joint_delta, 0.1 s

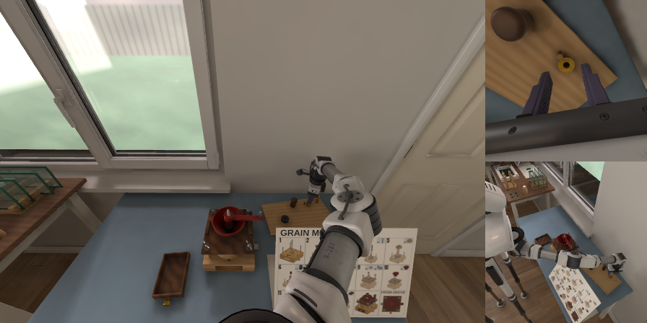R joints 38 92 -122 45 -65 69 -74, 888 -216 57, 0 0 -100, 97 -24 0, 40. Torso joints 679. Base. Camera 255 16 725, 79 15 -60, 18 -98 0

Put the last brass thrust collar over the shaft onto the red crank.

R492477500473499495485500 B500500500
